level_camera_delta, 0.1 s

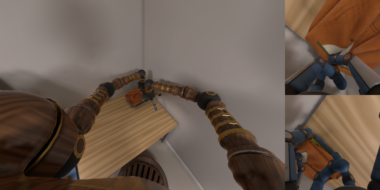R 56 817 607, 1 99 17, -83 10 -55, 77, tips 0 -84 179, 140 0 161, 0 12 179, 26 0 113. L 23 868 783, 12 99 8, -82 14 -55, 0, tips 0 -3 170, -26 0 114, -1 -19 186, -139 0 161. Base. Head 18 50. Camera 954, 0 77 64, 100 0 0

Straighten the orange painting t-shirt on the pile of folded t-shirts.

R500500500500500500501t500500500i500500500m500500500r500500501 L501500501500500500500t500499499i500500500m500503499r499501499 B500500500
